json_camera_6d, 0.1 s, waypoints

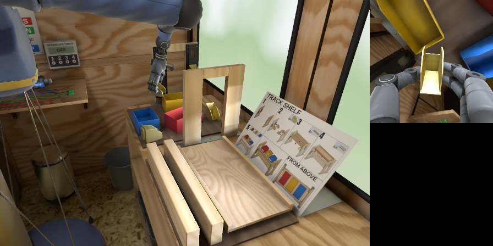R -162 -210 1440, -20 74 64, -34 56 -76, 40, tips 0 -31 176, 15 32 178, -15 32 178. Base. Camera 661, 0 -88 -48
{"arm": {"position": [-0.162, -0.210, 1.440], "rotation": [0.919, 0.370, -0.138, -0.339, 0.558, -0.758], "gripper": 0.040, "thumb": [0.000, -0.031, 0.176], "index": [0.015, 0.032, 0.178], "middle": [-0.015, 0.032, 0.178]}, "base": [0.000, 0.000, 0.000]}

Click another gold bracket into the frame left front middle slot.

{"arm": {"position": [-0.146, -0.218, 1.438], "rotation": [0.807, 0.477, -0.348, -0.575, 0.501, -0.647], "gripper": 0.026, "thumb": [0.000, 0.000, 0.163], "index": [0.015, 0.005, 0.169], "middle": [-0.015, 0.005, 0.169]}, "base": [0.000, 0.000, 0.000]}
